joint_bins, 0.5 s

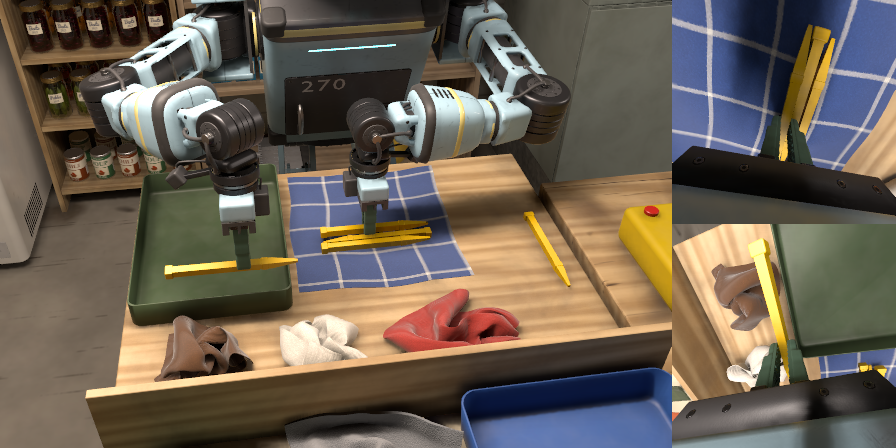R joints 121 36 -78 80 82 -97 -46, 622 -238 131, 14 -1 -99, -99 0 -14, 12. L joints 112 12 -85 99 83 -95 -3, 446 -13 29, 0 0 -100, 100 0 0, 11. Torso joints 368. Base. Camera 1441 -201 832, -78 10 -62, 14 99 -1

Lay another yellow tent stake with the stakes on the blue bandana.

128 128 128 128 128 128 128 14 128 128 128 127 128 128 128 51 128 128 128 128
